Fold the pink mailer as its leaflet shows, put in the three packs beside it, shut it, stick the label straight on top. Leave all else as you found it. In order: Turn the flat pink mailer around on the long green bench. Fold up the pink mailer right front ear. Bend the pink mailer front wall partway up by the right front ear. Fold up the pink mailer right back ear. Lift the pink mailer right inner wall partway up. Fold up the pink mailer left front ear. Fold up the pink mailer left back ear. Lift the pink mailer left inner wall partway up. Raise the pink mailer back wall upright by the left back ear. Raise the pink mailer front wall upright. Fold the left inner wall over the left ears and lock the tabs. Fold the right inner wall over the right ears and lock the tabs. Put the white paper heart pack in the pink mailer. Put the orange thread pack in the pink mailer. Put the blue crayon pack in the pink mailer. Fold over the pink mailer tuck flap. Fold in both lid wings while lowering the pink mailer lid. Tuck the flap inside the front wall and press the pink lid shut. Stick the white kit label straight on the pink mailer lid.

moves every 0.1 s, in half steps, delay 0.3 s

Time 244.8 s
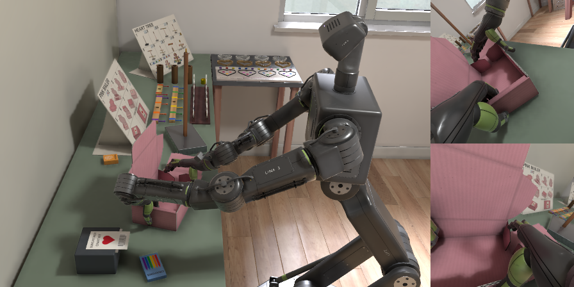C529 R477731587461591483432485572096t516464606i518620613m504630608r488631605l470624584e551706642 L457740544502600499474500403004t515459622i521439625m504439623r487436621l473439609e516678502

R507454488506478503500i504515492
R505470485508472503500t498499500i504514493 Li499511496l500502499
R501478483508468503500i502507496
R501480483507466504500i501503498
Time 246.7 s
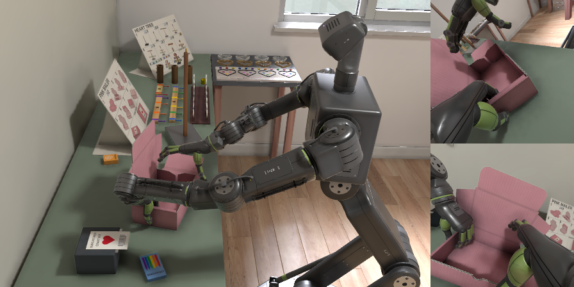C529 R479714578466591477408474529096t515464607i520629608m504627610r488629605l470624584e545696651 L457739544502600499474500403004t515458623i520439625m504439623r487436621l473440609e516678502

Rm502465463r502449453l508434463
Rl505469458
Rl501494476
Rr501499497
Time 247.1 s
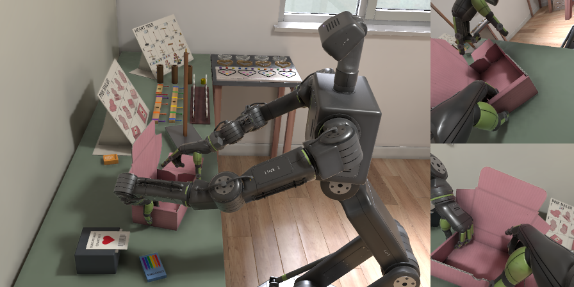C529 R479714578466591477408474529075t515486622i515607623m506545579r489541573l478540575e545696651 L457739544502600499474500403004t515458623i521439625m504439623r487436621l473440609e516678502

Rr501500498l500501497
Rl501500498
R500498497501496501500t500512501i500483500l501500499
R500498492503488503500i500482498 Lt501489496m500504499l501501500
R502500487506478503500t500513501i500484495
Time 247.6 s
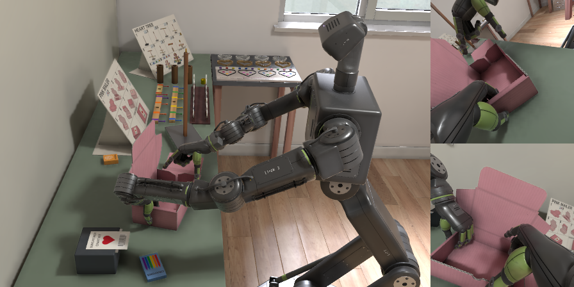C529 R479714578466591477408474529072t515487623i515606623m506543575r490540566l478539560e545696651 L457739544502600499474500403004t515458623i521439625m504439623r487436621l473440609e516678502

R502502482507470504500t500509497i500493493
R501504477508466506500t500507496
R501504477510464507500t500506493i500499497
R501502477510464505500t500504494e491476517
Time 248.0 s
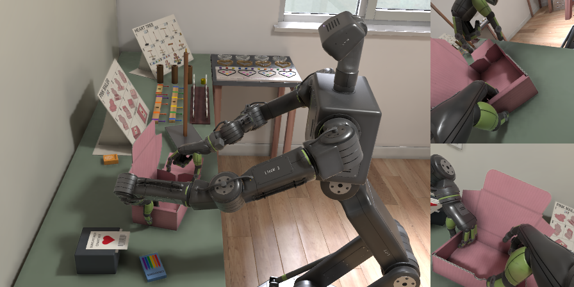C529 R479714576468591476406471518050t515501624i515586621m506543575r490540566l479539560e545695653 L457739544502600499474500403004t515459623i521439625m504439624r487436621l473440609e516678502

R501502477510464505500t500503497i500498499e488474517
R501502477508464506500t498500501i500500499e490476512
R502504476508464506500t500500498e490476510
R501502477508464506500t500500498i500501500
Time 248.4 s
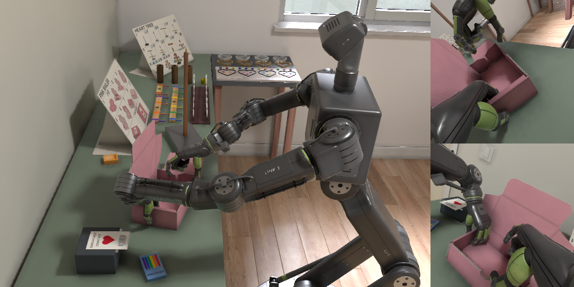C529 R478715571471592475406467490040t515509617i515584617m506543575r490540566l479539560e543690657 L457739544502600499474500403004t515459623i521439625m504439624r487436621l473440609e516679502

R501504477510464505500
R501502477510464505500
R502502476508464506500
R502502476508464506500
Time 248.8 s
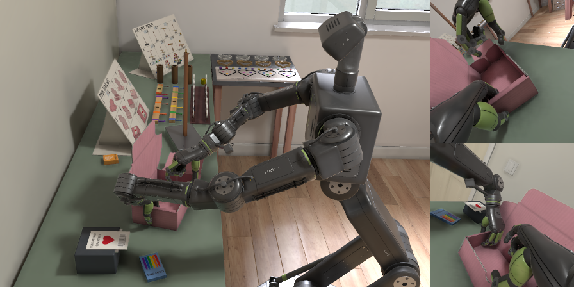C529 R478717565474593474414465463040t515509616i515584616m506543575r490540566l479539560e541685658 L457739544502600499474500403004t515459623i521439625m504439624r487436621l473440609e516678502

R502502476510464505500 Li500511497l499501500
R502502476510464505500
R502504476510464505500
R502504476510464505500 Li499511496m501504498l500502499
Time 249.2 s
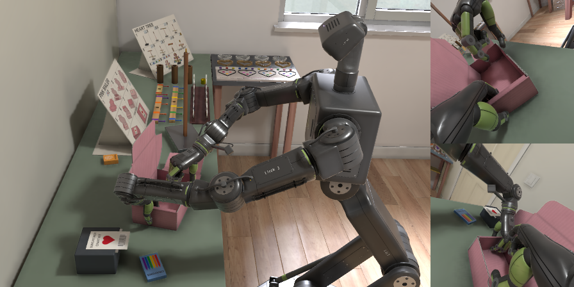C529 R478718560478594474431466436040t515509616i515584616m506543575r490540566l479539560e536677657 L457739544502600499474500403004t515459623i521439625m504439624r487436621l473440609e516678502

R504502477510462505500
R502504476510462505500
R498508474510464505500
R494518467507470504500
